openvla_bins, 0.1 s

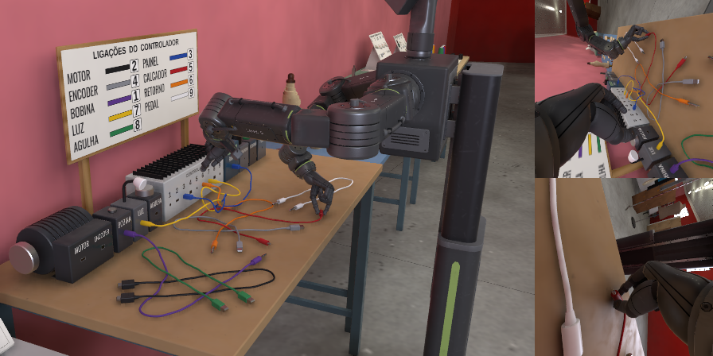R 160 97 1675, -7 98 -19, 99 5 -12, 2, tips 12 28 104, 16 47 106, 5 38 52, -9 36 47, -18 35 42. L -135 -30 1328, -53 67 52, -47 28 -84, 17, tips 13 -18 104, 13 -60 105, 6 -36 62, -8 -34 56, -18 -33 50. Base. Camera 652, 2 -94 -33

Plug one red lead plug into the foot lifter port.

128 128 128 128 128 128 0 128 128 128 128 128 128 128 128 128 128 128 128 128 128 128 128 128 128 128 128 128 54 128 128 128 128 128 128 128 128 128 128 128 128 128 128 128 128 128 128
